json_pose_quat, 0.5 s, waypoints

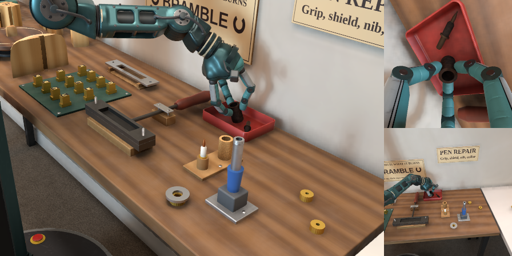R 519 199 48, 31 14 -94, -95 5 -31, 23, tips 0 -20 152, 17 10 152, -17 10 152. Base. Camera 622 -767 507, -18 86 -48, 97 23 5
{"arm": {"position": [0.519, 0.199, 0.048], "rotation": [0.164, -0.687, 0.706, -0.060], "gripper": 0.023, "thumb": [0.000, -0.020, 0.152], "index": [0.017, 0.010, 0.152], "middle": [-0.017, 0.010, 0.152]}, "base": [0.000, 0.000, 0.000]}

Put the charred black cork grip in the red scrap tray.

{"arm": {"position": [0.519, 0.198, 0.048], "gripper": 0.028, "thumb": [0.000, -0.023, 0.152], "index": [0.020, 0.012, 0.153], "middle": [-0.020, 0.011, 0.153]}}
